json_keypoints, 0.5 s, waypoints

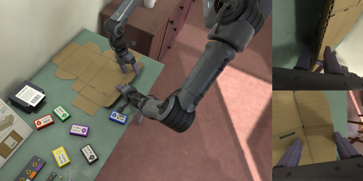R 342 8 815, -46 20 -86, -79 34 50, 76. L 383 140 810, 52 -63 -57, 57 -25 79, 30. Base. Camera 320 847 1830, -2 -58 -82, -99 -12 11
{"right": {"points": [396.9, -16.2, 919.0, 379.5, -8.5, 791.2, 303.7, 24.5, 839.4]}, "left": {"points": [320.7, 216.0, 879.2, 397.4, 133.9, 830.1, 368.9, 146.3, 790.6]}, "base": [0.0, 0.0, 0.000]}

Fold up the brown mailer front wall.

{"right": {"points": [400.7, -29.6, 934.1, 381.0, -15.3, 806.9, 308.2, 21.9, 859.7]}, "left": {"points": [317.8, 216.5, 875.7, 386.0, 138.2, 814.8, 374.5, 143.2, 798.9]}, "base": [0.1, 0.0, 0.000]}
